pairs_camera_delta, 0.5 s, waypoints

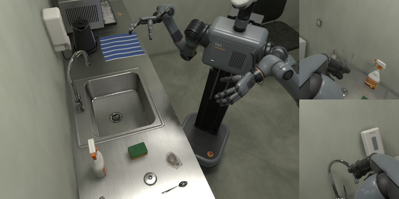R -50 -369 1345, -30 95 -12, -95 -31 -9, 96, tips 17 -13 122, 29 106 124, 6 107 125, -18 107 121. L 306 -46 1024, -77 16 62, 34 -71 61, 96, tips 17 13 122, 29 -106 124, 6 -107 125, -18 -107 121. Camera 2092, 1 -63 -77

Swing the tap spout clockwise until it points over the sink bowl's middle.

R: position x=+0 y=+13 z=+16 | L: position x=+0 y=+13 z=+16
